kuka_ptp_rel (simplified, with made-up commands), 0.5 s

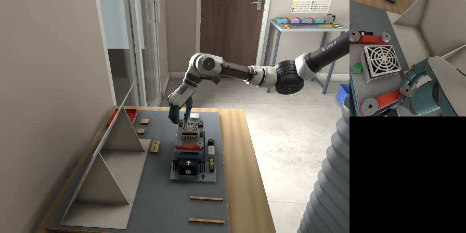R joints 25 33 81 50 -76 -31, 534 -403 952, -1 0 -100, 89 45 -1, 15, tips 17 32 124, 23 62 124, 6 63 125, -10 40 58, -21 41 53. Torso joints 454. Base. Camera 703 396 1466, -15 -84 -52, -98 19 -2

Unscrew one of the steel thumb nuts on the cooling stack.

PTP_REL {A1 12.22, A2 -1.45, A3 -17.46, A4 7.04, A5 -12.99, A6 -31.21}
GRIP(0.2)
SET_thumb({thumb_x -1.1, thumb_y 0.1, thumb_z 0.1})
SET_ring({ring_x -0.4, ring_y 2.0, ring_z -1.5})
SET_little({little_x -0.3, little_y 0.8, little_z -1.5})
SET_base({forward 0.0, left 0.1, turn_left -0.05})
